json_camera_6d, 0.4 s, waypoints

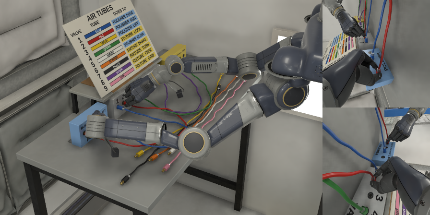R -128 -16 1727, -62 39 68, -52 45 -73, 1, tips 17 35 124, 16 57 125, 6 45 63, -11 43 56, -22 42 51. L -250 93 1551, -62 35 70, -55 44 -71, 0, tips 17 -37 124, 16 -59 126, 6 -45 62, -10 -43 56, -22 -42 51. Base. Camera 933, -1 -86 -52
{"right": {"position": [-0.128, -0.016, 1.727], "rotation": [0.590, 0.804, 0.073, -0.519, 0.447, -0.729], "gripper": 0.001, "thumb": [0.017, 0.035, 0.124], "index": [0.016, 0.057, 0.125], "middle": [0.006, 0.045, 0.063], "ring": [-0.011, 0.043, 0.056], "little": [-0.022, 0.042, 0.051]}, "left": {"position": [-0.250, 0.093, 1.551], "rotation": [0.561, 0.824, 0.080, -0.548, 0.442, -0.710], "gripper": 0.000, "thumb": [0.017, -0.037, 0.124], "index": [0.016, -0.059, 0.126], "middle": [0.006, -0.045, 0.062], "ring": [-0.010, -0.043, 0.056], "little": [-0.022, -0.042, 0.051]}, "base": [0.000, 0.000, 0.000]}

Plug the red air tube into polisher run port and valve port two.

{"right": {"position": [-0.141, -0.023, 1.734], "rotation": [0.582, 0.809, 0.078, -0.523, 0.446, -0.727], "gripper": 0.000, "thumb": [0.019, 0.066, 0.110], "index": [0.021, 0.030, 0.112], "middle": [0.006, 0.045, 0.063], "ring": [-0.011, 0.043, 0.056], "little": [-0.021, 0.042, 0.051]}, "left": {"position": [-0.265, 0.087, 1.556], "rotation": [0.554, 0.828, 0.087, -0.551, 0.443, -0.707], "gripper": 0.000, "thumb": [0.018, -0.065, 0.111], "index": [0.022, -0.027, 0.110], "middle": [0.006, -0.045, 0.062], "ring": [-0.010, -0.043, 0.055], "little": [-0.021, -0.042, 0.051]}, "base": [-0.001, 0.000, 0.000]}
